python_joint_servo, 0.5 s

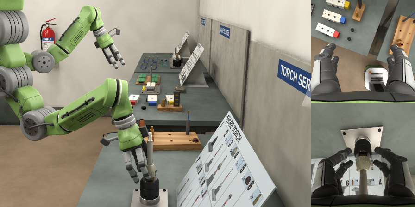R joints 43 4 24 94 139 131 26, 450 -500 886, 30 -13 -95, 40 92 0, 55, tips 18 -35 147, 18 35 147, -18 35 147, -18 -35 146. L joints 13 -21 93 64 62 -142 136, 535 273 1095, 46 0 -89, 0 -100 0, 126, tips 18 74 147, 18 -74 147, -18 -74 147, -18 74 147. Torso joints 708. Base. Camera 177 -1447 1363, 30 92 -26, 95 -31 1
right.servo_j([0.747, 0.065, 0.416, 1.646, 2.432, 2.278, 0.450])
right.gripper.move(0.055)
right.move_thumb(0.018, -0.035, 0.147)
right.move_index(0.018, 0.035, 0.147)
right.move_middle(-0.018, 0.035, 0.147)
right.move_ring(-0.018, -0.035, 0.146)
left.servo_j([0.223, -0.363, 1.630, 1.124, 1.078, -2.480, 2.374])
left.gripper.move(0.126)
left.move_thumb(0.018, 0.074, 0.147)
left.move_index(0.018, -0.074, 0.147)
left.move_middle(-0.018, -0.074, 0.147)
left.move_ring(-0.018, 0.074, 0.147)
torso.move(0.708)
base.move(0.000, 0.000, 0.000)

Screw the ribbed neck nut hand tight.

right.servo_j([0.876, 0.224, 0.461, 1.343, 2.510, 2.492, -0.598])
right.move_thumb(0.018, -0.035, 0.146)
right.move_index(0.018, 0.036, 0.147)
left.servo_j([0.222, -0.362, 1.632, 1.121, 1.079, -2.482, 2.376])
torso.move(0.707)
